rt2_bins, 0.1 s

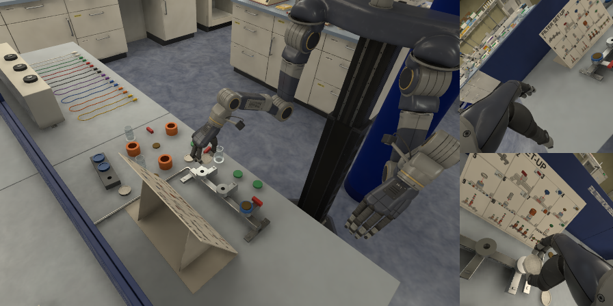R 507 -262 149, 0 0 -100, 99 -11 0, 40, tips 15 18 124, 24 73 125, 6 74 125, -10 43 56, -22 42 51. L 443 299 293, 0 0 -100, -96 28 0, 96, tips 15 12 123, 21 -106 124, 4 -106 125, -13 -107 122, -28 -104 102. Base. Camera 1007 328 895, -54 -50 -68, -71 70 4

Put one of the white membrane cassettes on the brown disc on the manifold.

0 130 146 129 129 129 137 188 128 128 128 128 128 128 128 128 128 128 128 128 128 128 128 128 128 128 128 128 128 0 128 128 128 128 128 128 128 128 128 128 128 128 128 128 128 128 128 128
